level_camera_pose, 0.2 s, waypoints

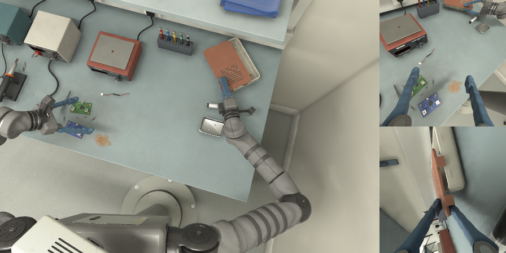R 139 1054 435, -14 25 96, 4 97 -25, 5. L -411 949 254, 54 79 30, 49 0 -87, 124. Camera 1104, 0 98 22, 100 0 0
R535764359486525596504597475005 L397737314554579530549500413124

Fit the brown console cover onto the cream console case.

R535764359485525596504597475043
